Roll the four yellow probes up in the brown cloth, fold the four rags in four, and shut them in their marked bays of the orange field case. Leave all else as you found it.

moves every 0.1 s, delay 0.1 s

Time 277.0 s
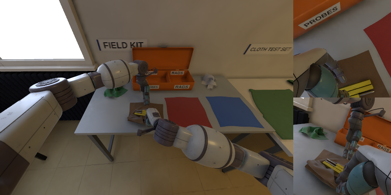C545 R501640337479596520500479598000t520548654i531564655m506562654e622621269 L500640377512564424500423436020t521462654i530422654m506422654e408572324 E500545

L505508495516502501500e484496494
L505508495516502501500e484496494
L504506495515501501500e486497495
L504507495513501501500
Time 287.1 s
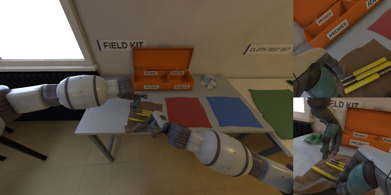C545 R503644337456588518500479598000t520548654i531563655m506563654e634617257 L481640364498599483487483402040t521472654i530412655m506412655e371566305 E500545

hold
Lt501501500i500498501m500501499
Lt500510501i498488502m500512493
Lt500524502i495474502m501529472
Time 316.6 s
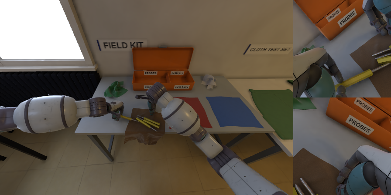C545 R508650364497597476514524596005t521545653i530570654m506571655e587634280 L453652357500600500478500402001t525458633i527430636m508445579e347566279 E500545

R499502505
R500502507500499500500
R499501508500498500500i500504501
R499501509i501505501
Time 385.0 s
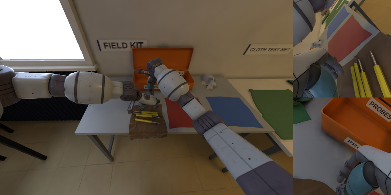C545 R506643396500585447501553585005t522545653i530571655m506571655e571609311 L503643370497594534401502485069t521486653i530397655m506396655e378551314 E500545

R497503498e501500500 L502506501502505500500
R496502498e500499500 L502505502502505500500
R497502498 L502506501502504500500
R497502498 L502506501501503500500
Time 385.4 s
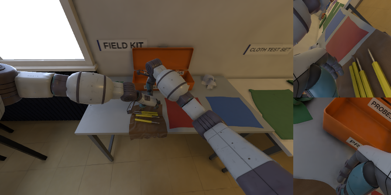C545 R505644396500585447501553585005t522545653i530571655m506571655e571609311 L503645371499593537400503491069t521486653i530397655m506396655e379551314 E500545

R497502498 L501506500
R496501498e502498502 L500506501
R497501498e503497502 L499507501
R497501498e503498502 L500506501
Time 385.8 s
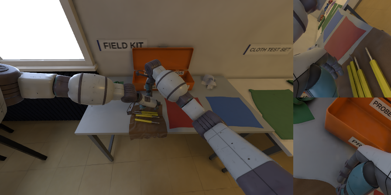C545 R503644395500585447501553585005t522545653i530571655m506571655e571609311 L504648371500593537400503493069t521486653i530397655m506396655e380551315 E500545

R497502498e502498501 L501505501
R498502498e503497502 L500506500
R498501499e503496502 L500505501
Re502498501
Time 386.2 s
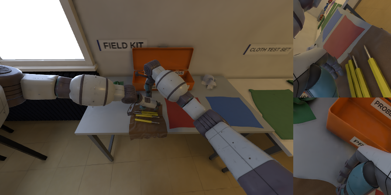C545 R502645394500585447501553585005t522545653i530571655m506571655e572608312 L504650372500593538400503493069t521486653i530397655m506396655e381553315 E500545

hold
hold
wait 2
R500500499
R500500498
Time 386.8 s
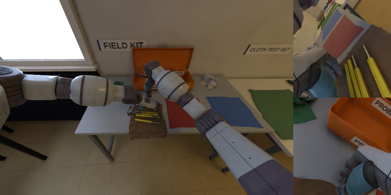C545 R502645394500585447501553585005t522545653i530571655m506571655e573607312 L504651372500593537400503493069t521486653i530397655m506396655e381554315 E500545

R500501496499500500500
R500501495
R500501494
R500501494
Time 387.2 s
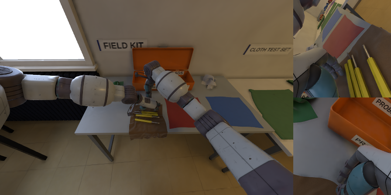C545 R502646392500585447501553585005t522545653i530571655m506571655e573608311 L504651372500593537400503493069t521486653i530397655m506396655e381554315 E500545

R500501494
R500502494500499500500
R500501494
R500501494
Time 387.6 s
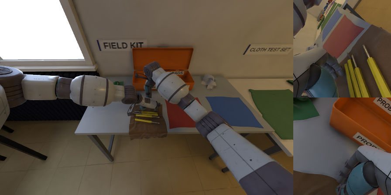C545 R502646390500585447500553585005t522545653i530571655m506571655e575609310 L504651372500593537400503493069t521486653i530397655m506396655e381554315 E500545

R500500494
R500501494
R500501494
R500501494
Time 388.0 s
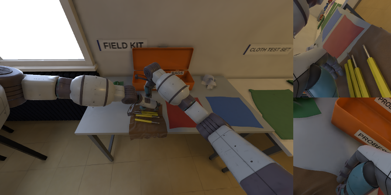C545 R502646387500585447500553585005t522545653i530571655m506571655e576611309 L504651372500593537400503493069t521486653i530397655m506396655e381554315 E500545

R500502494
R500502494
R500501494
R500500494500500501500
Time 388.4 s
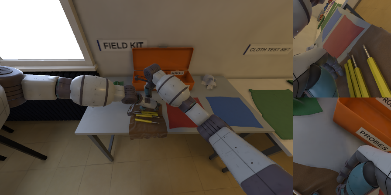C545 R502647385500585447500553585005t522545653i530571655m506571655e577612307 L504651372500593537400503493069t521486653i530397655m506396655e381554315 E500545

R501501494
R501502494
R500502495
R500503495
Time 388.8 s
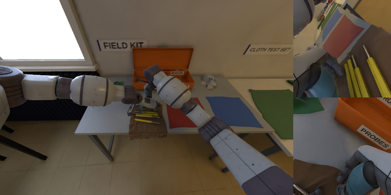C545 R502647383500585447500553585005t522545653i530571655m506571655e578614306 L504651372500593537400503493069t521486653i530397655m506396655e381554315 E500545

R500504496
R500505497
R500505499
R500506500
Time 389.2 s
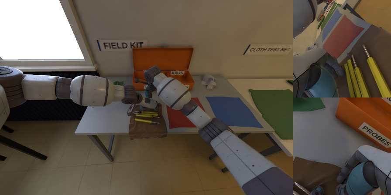C545 R502649381500585447500553585005t522545653i530571655m506571655e579615305 L504651372500593537400503493069t521486653i530397655m506396655e381554315 E500545

R500505500
Rm500501500
R500500500
Ri500501500m500503500
Rm500503501
